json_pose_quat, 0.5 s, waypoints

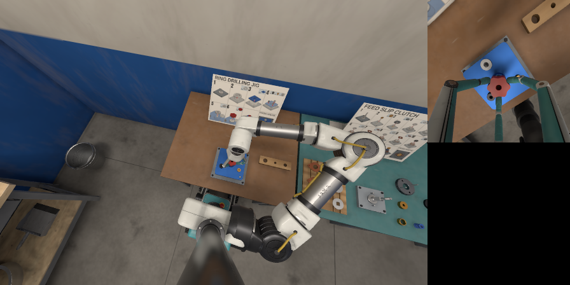R 320 -15 112, 0 0 -100, -89 -46 0, 43, tips 0 -28 199, 24 14 199, -24 14 199. Base. Camera 85 11 954, 34 11 -93, 30 -95 0
{"arm": {"position": [0.320, -0.015, 0.112], "rotation": [0.000, -0.855, 0.518, 0.000], "gripper": 0.043, "thumb": [0.000, -0.028, 0.199], "index": [0.024, 0.014, 0.199], "middle": [-0.024, 0.014, 0.199]}, "base": [0.000, 0.000, 0.000]}

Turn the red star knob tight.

{"arm": {"position": [0.320, -0.014, 0.112], "rotation": [0.000, -0.330, 0.944, 0.001], "gripper": 0.028, "thumb": [0.000, -0.012, 0.194], "index": [0.001, 0.003, 0.192], "middle": [-0.004, 0.001, 0.192]}}
